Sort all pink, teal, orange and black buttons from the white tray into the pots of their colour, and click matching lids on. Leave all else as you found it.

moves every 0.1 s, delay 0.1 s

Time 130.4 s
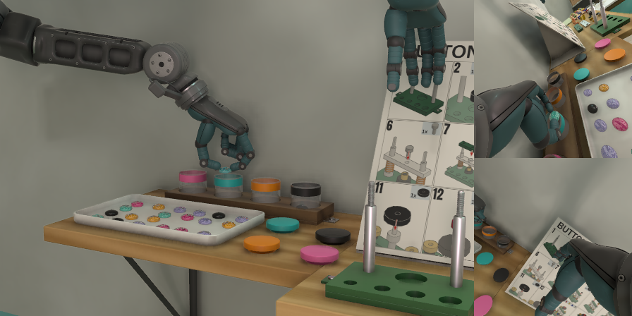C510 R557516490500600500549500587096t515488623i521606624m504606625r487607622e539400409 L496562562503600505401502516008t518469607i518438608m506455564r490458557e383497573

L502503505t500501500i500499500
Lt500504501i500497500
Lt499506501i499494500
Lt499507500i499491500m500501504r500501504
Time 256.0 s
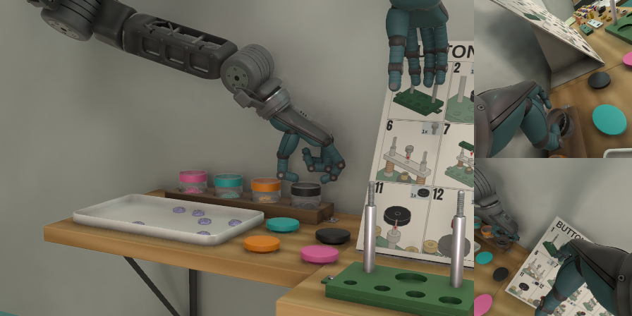C510 R557516489500600499550501587096t515488623i521606624m504606625r487607622e539403405 L531564545503600506401502517021t517478607i517428608m506457574r490460566e426489580

R498500509501498500500e504500508 L495500508500498500500 B500500489
R499500507e503500506 L496500506 B500500492
R499500505500499500500e501500504 L497500503500499500500 B500500494
Re500501502 L498500502
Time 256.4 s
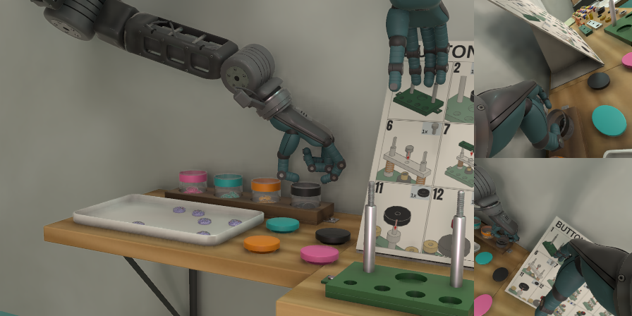C510 R557516488500600500550500587096t515488623i521606624m504606625r487607622e539402405 L531564545503600506402502518021t517478607i517428608m506457574r490460566e427489582

hold
hold
hold
hold
L500499492500497500500
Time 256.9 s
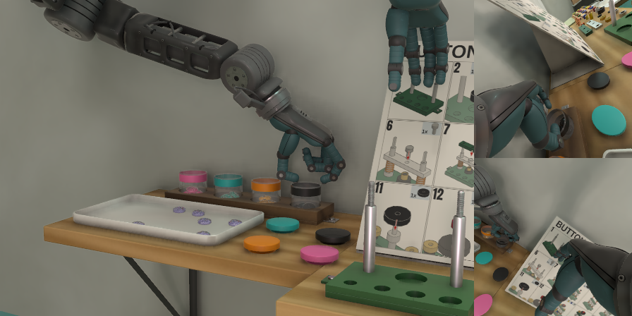C510 R557516488500600500550500587096t515488623i521606624m504606625r487607622e538403405 L531564545503600506402502517021t517478607i517428608m506457574r490460566e427489582

L501498483499493500500
L501497474498488500500
L501496470498485500500
L501496469499482500500
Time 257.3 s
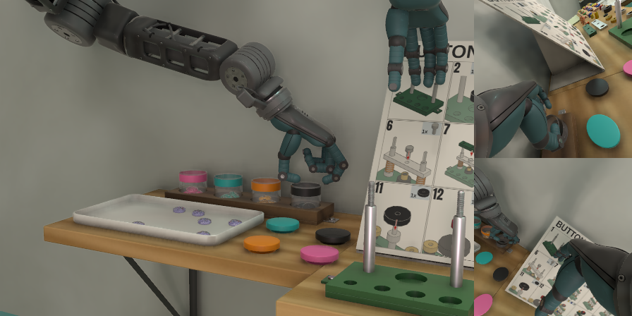C510 R557516488500600500550500587096t515488623i521606624m504606625r487607622e538403405 L531563539502600505400502508021t517478607i517428608m506457574r490460566e428492580

L501496468499481501500
L502495469498481501500
L502495469498481500500e515512476
L502495469498482500500
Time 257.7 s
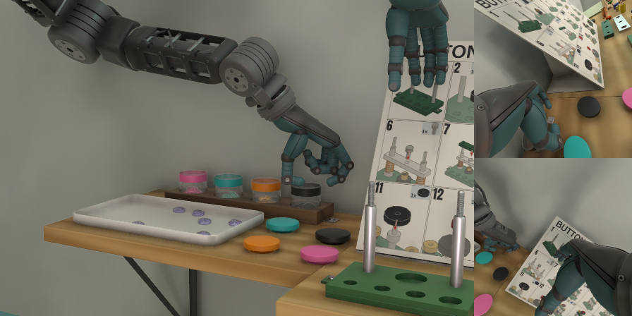C510 R557516488500600499550500587096t515488623i521606624m504606625r487607622e538402405 L532561526500600503402501482021t517478607i517428608m506457574r490460566e432500571

L503497469499483500500
L504501476499487500500
L504506484499492500500
L503506494
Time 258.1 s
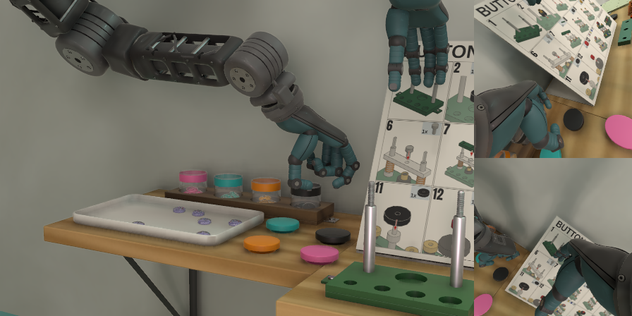C510 R557516488500600499550501587096t515488623i521606624m504606625r487607622e538402405 L533560514500600500409501459021t517478607i517428608m506457574r490460566e438504560

L501503498500499500500
hold
hold
Lt500500501i499499502m500500501
Lt501505508i500493510m499499511
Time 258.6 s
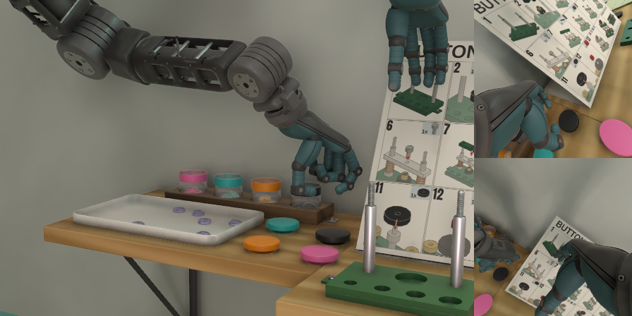C510 R557516488500600500550500587096t515488623i521606624m504606625r487607622e538403405 L534562512500600500410500456021t517478607i517428608m506457574r490460566e439505558

Lt502517516i501480516m499490531
Lt500527515i505472513m499462546
Lt500528508i505478506m501441538
Lt498517501i505488500m501455518
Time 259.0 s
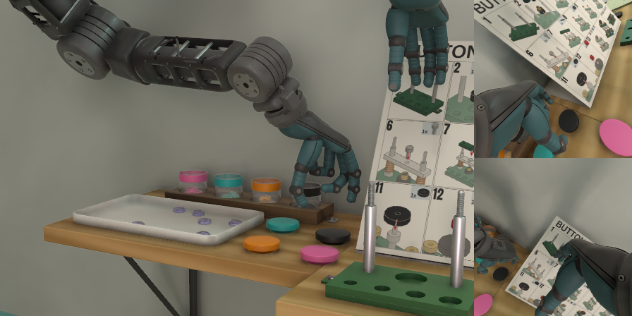C510 R557516488500600500550500587096t515488623i521606624m504606625r487607622e538403405 L534562512500600500410500456066t518499623i519402625m505436616r490460566e439505558

Lt498507499i503496499m501472502
Lt498503499m500488499
Lm500493500
hold
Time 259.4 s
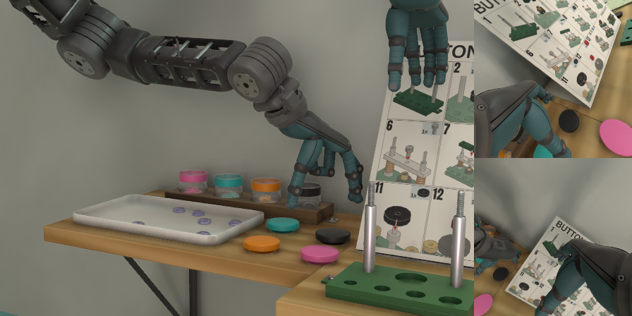C510 R557516488500600500550500587096t515488623i521606624m504606625r487607622e538403405 L534562512500600500410500456096t515512623i523398625m506395625r490460566e439505558

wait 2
L502504499t500483502i501509500m500512500
L505508497i501510500
L507511496m500512500
L507511495t500497500i500501499
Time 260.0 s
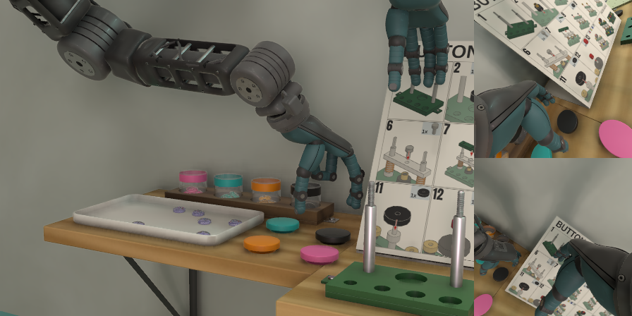C510 R557516488500600500550500587096t515488623i521606624m504606625r487607622e538403405 L535564511500600500410500456077t515498625i524407626m506404625r490460566e439505556

L505510497t500499500i500503500m500505500
L504508497t500496500i500502500m500501500
Lt500492500i500503500m500502500r500500497
L501502499t499500500i500501500r500500499
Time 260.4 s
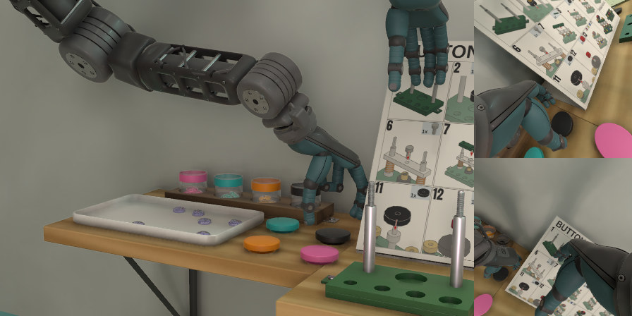C510 R557516488500600500550500587096t515488623i521606624m504606625r487607622e538403405 L537568510500600500410500456070t515494625i524410626m506409625r490460566e441506553

Lt500497500i500503500m500505500r500500499
Lt500504500i500501500m500501500r500500502
hold
Li500499500
hold
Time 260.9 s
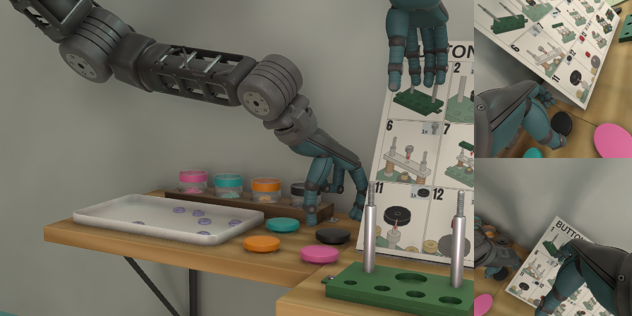C510 R557516488500600500550500587096t515488623i521606624m504606625r487607622e538403405 L537568510500600500410500456068t515494625i524412625m506411625r490460566e441506553

hold
L500505501500500501500
L500511502
L500515501e501500497
L500514500t500497500i500504500m500505500
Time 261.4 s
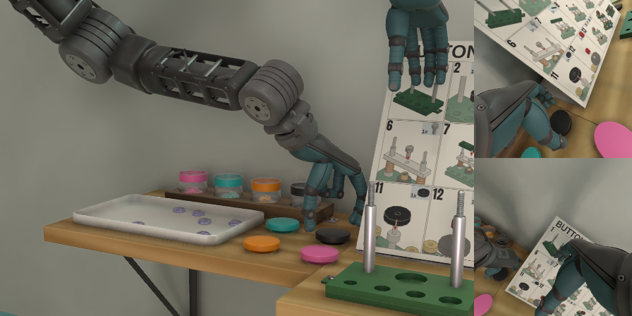C510 R557516488500600500550500587096t515488623i521606624m504606625r487607622e538403405 L537570510499600500410499456069t515495625i524411626m506411625r490460566e441506552

L500511500
L500508500i500504500m500505500
L500505500t500497500i500505500m500505500
Li500505500m500505500
